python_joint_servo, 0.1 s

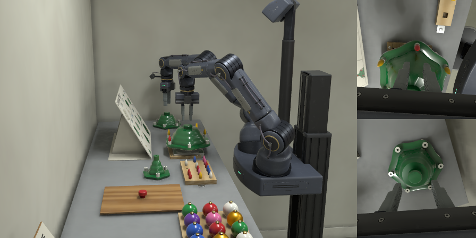R joints 1 41 -68 59 27 84 -36, 459 -551 983, 0 0 -100, -34 -94 0, 54. L joints -41 48 18 71 -25 80 -26, 390 -156 996, 0 0 -100, -100 0 0, 24. Torso joints 452. Base. Camera 605 1850 1524, -8 -96 -26, -100 9 0
right.servo_j([0.022, 0.714, -1.187, 1.030, 0.469, 1.462, -0.625])
right.gripper.move(0.054)
left.servo_j([-0.721, 0.846, 0.315, 1.238, -0.440, 1.404, -0.456])
left.gripper.move(0.024)
torso.move(0.452)
base.move(0.000, 0.000, 0.000)

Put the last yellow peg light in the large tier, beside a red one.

left.servo_j([-0.648, 0.722, 0.319, 1.372, -0.429, 1.389, -0.501])
